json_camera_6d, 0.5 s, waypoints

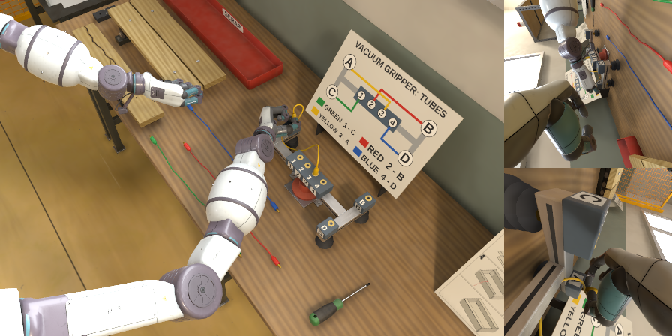R 138 -158 1445, 85 -18 49, -46 -72 52, 0, tips 19 46 133, 34 71 137, 8 56 79. L -180 -251 1423, 58 -35 73, -79 -44 42, 9, tips 24 -37 133, 26 -79 136, 8 -54 92. Camera 1229, 0 -56 -83
{"right": {"position": [0.138, -0.158, 1.445], "rotation": [-0.259, 0.665, 0.700, -0.456, -0.723, 0.519], "gripper": 0.000, "thumb": [0.019, 0.046, 0.133], "index": [0.034, 0.071, 0.137], "middle": [0.008, 0.056, 0.079]}, "left": {"position": [-0.180, -0.251, 1.423], "rotation": [-0.174, 0.829, 0.531, -0.794, -0.437, 0.422], "gripper": 0.009, "thumb": [0.024, -0.037, 0.133], "index": [0.026, -0.079, 0.136], "middle": [0.008, -0.054, 0.092]}}

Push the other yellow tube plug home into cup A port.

{"right": {"position": [0.141, -0.156, 1.444], "rotation": [-0.258, 0.672, 0.694, -0.453, -0.719, 0.528], "gripper": 0.005, "thumb": [0.023, 0.039, 0.134], "index": [0.026, 0.077, 0.136], "middle": [0.008, 0.056, 0.090]}, "left": {"position": [-0.177, -0.251, 1.423], "rotation": [-0.174, 0.829, 0.531, -0.794, -0.437, 0.422], "gripper": 0.009, "thumb": [0.023, -0.037, 0.133], "index": [0.026, -0.079, 0.136], "middle": [0.008, -0.055, 0.092]}}
